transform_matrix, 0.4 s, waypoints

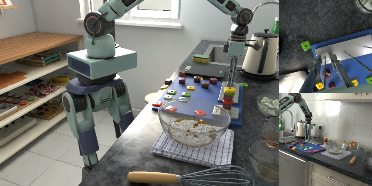R 499 376 46, 0 0 -100, 42 -91 0, 32. Base. Camera 966 -628 442, -67 62 -41, 68 73 0
matrix: 0.907 0.420 0.001 0.499 0.420 -0.907 0.002 0.376 0.001 -0.001 -1.000 0.046; gripper: 0.032
base: 0.000 0.000 0.000

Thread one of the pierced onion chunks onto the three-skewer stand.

matrix: 0.908 0.420 0.000 0.498 0.420 -0.908 0.001 0.375 0.001 -0.001 -1.000 0.045; gripper: 0.048
